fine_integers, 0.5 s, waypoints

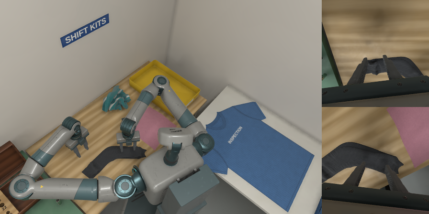R 332 84 867, -1 0 -100, -35 -94 1, 64. L 424 330 902, -10 -4 -99, 41 -91 -1, 51. Base. Camera -284 413 2253, 46 -39 -80, -52 -85 11
33198,8387,86705,30880,-5519,-74,6437,42427,33026,90215,30512,6540,-1703,5059,0,0,0

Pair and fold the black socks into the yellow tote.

37073,15780,86671,31414,-1150,-51,7637,55275,34050,95088,30698,6570,-7,5059,-4,-6,3
